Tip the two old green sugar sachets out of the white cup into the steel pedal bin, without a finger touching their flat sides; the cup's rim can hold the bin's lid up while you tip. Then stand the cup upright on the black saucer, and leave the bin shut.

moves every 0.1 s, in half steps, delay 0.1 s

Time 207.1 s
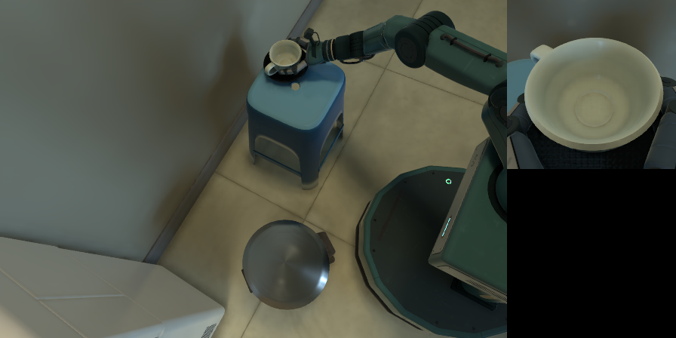C569 R496711413408536517519500598085t500452622i510552624m490549624e570649370

Rt500491500i500508500m500508500
Rt500484499i500509500m500511500
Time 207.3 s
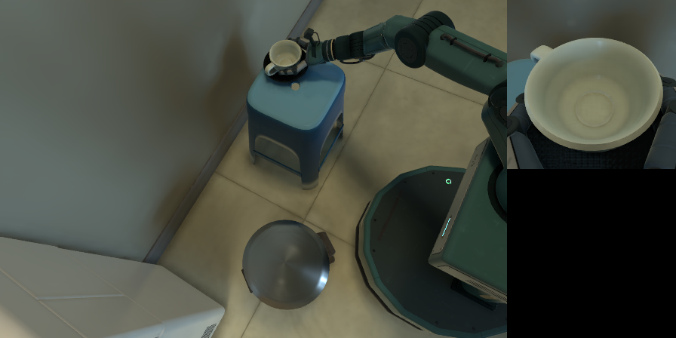C569 R496711413408536517519500598087t500451622i510553624m490550624e570649370

Rt500488500m500510500
hold
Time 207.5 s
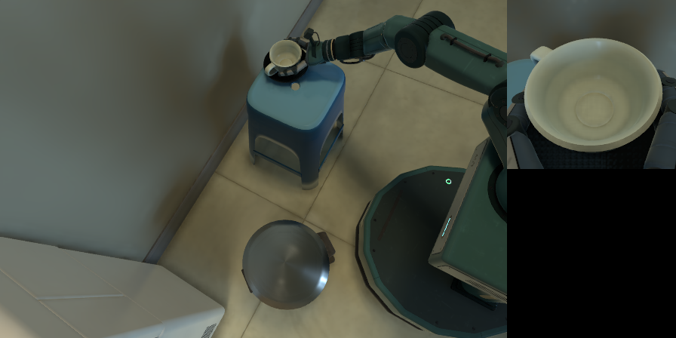C569 R496711413408536517519500598106t500440622i510561623m490559624e570649370

Rm500502500
R503498497
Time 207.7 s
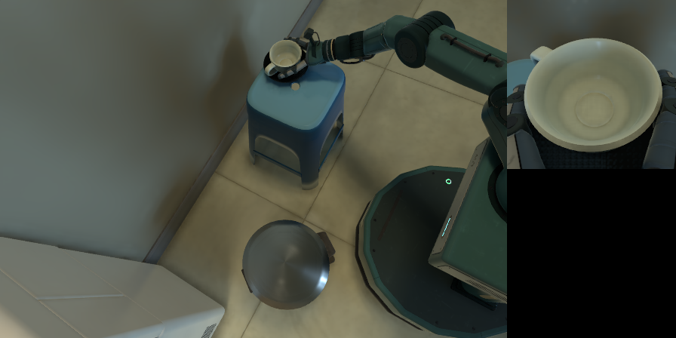C569 R496711413408536517519500598106t500436622i510563623m490563623e570649370

R511494495
R523486494
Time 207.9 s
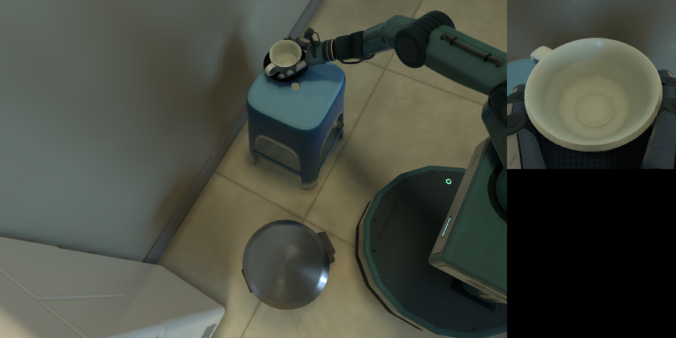C569 R497711413408536517519500598106t500436622i510563623m490563623e570648370

R535478493
R547470490
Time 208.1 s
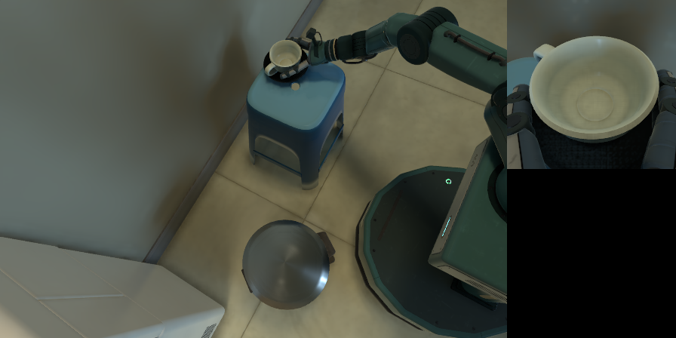C569 R499710413408536517519500598106t500436622i510563623m490563623e571646371

R557462487
R562454486
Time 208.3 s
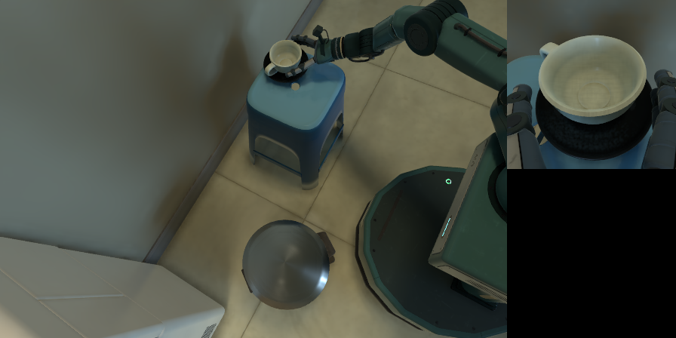C569 R504707412408536518519500598106t500436622i510563623m490563623e574640372

R562444484
R558440485
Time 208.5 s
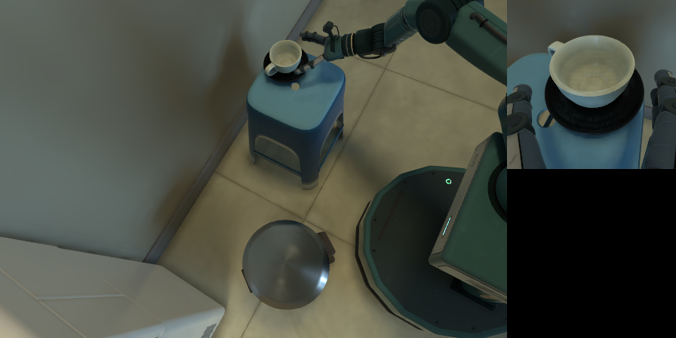C569 R512701410408536518519500598106t500436622i510563623m490563623e580629374

R550440487
R537450490
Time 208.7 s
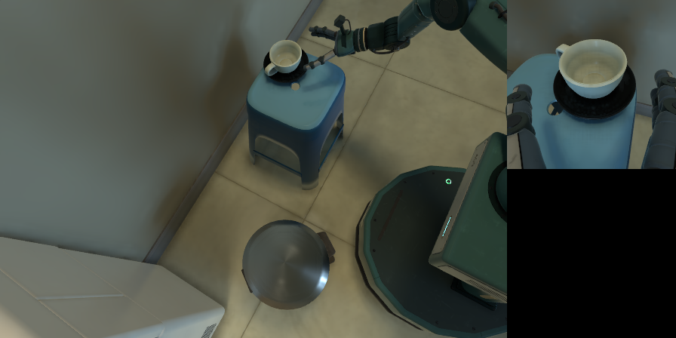C569 R517696409408536518519500598106t500436622i510563623m490563623e582625374

R525464493
R514480496
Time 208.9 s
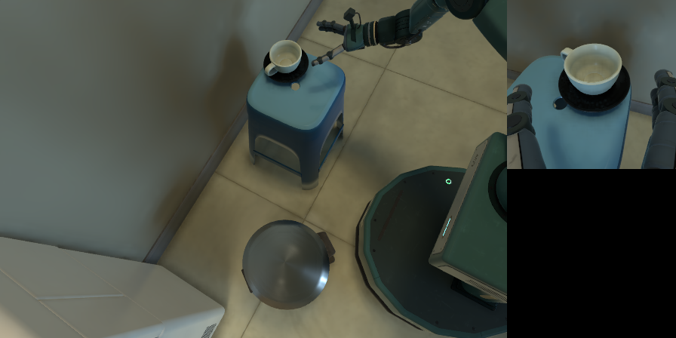C569 R522690408408536518519500598106t500436622i510563623m490563623e586618373

R506492498
hold
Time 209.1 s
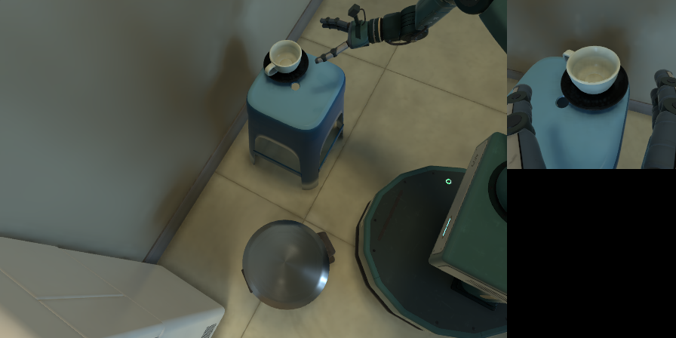C569 R523688408408536518519500598106t500436622i510563623m490563623e587617373

hold
hold
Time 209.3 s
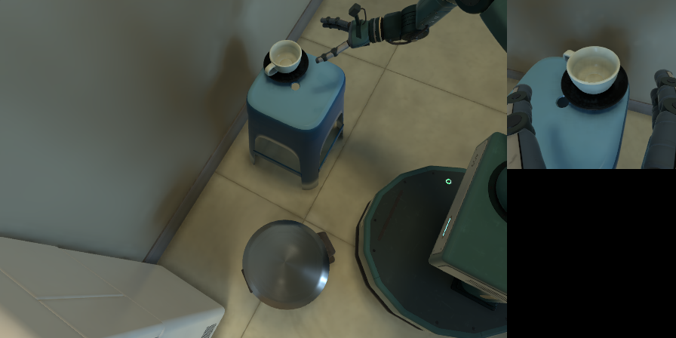C569 R523688408408536517519500598106t500436622i510563623m490563623e587617373

hold
hold
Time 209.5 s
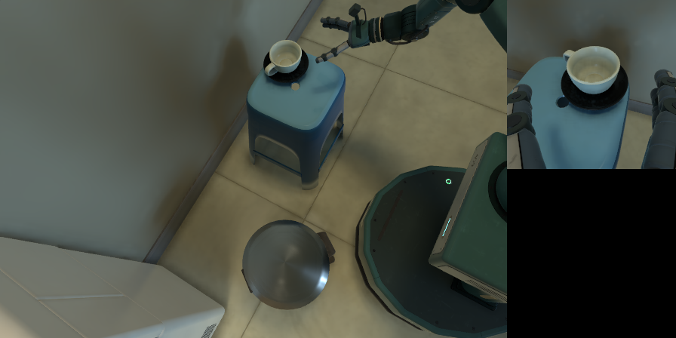C569 R523688408408536517519500598106t500436622i510563623m490563623e587617374

hold
hold
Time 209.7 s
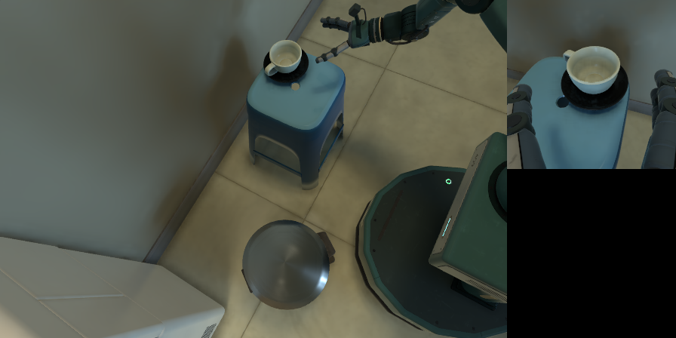C569 R523688408408536517519500598106t500436622i510563623m490563623e587617373

hold
hold
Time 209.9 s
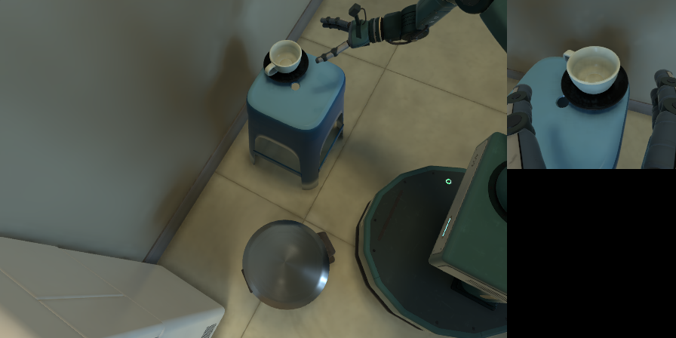C569 R523688408408536517519500598106t500436622i510563623m490563623e587617374

done
